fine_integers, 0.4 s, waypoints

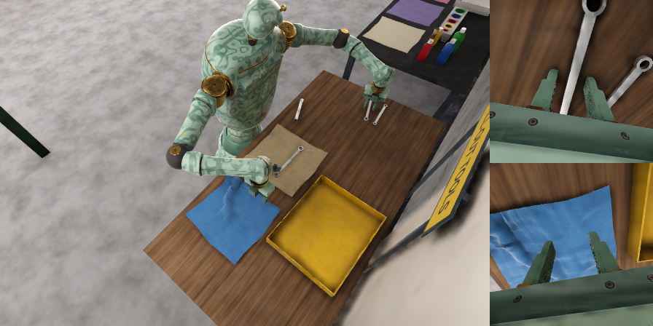R 448 -399 105, 0 0 -100, 100 0 0, 48. L 548 420 12, 0 -2 -100, 96 29 -1, 38. Base. Camera 760 -791 1106, -38 40 -83, 77 64 -5
44821,-39898,10511,-22185,-22220,-84,4793,54845,42019,1237,18694,25172,-223,3754,0,0,0

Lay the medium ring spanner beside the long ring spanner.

44819,-39900,10508,-22185,-22220,-83,4793,54900,42020,1233,18689,25168,-200,0,-5,-8,-1
